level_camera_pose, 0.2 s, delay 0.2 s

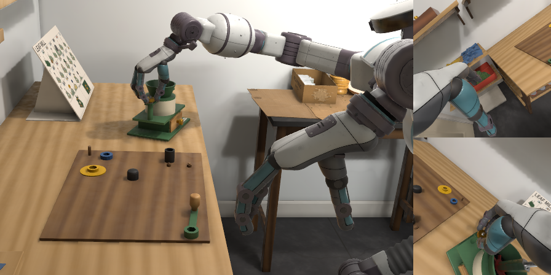R -155 523 1655, 1 100 0, -97 1 -26, 17, tips 21 41 152, 34 77 154, 9 78 153. L 146 375 652, 0 100 0, 100 0 4, 119, tips 21 13 152, 30 -130 154, 6 -130 154. Base. Camera 665, 2 37 93, 100 -5 0
R461631664501600500403501474017t500500500i500500500m500500500 L536594413500600500600500504119t500500500i500500500m500500500 B500500500

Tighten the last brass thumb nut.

R461630664501600500401501512002t504524492i498488496m500491496
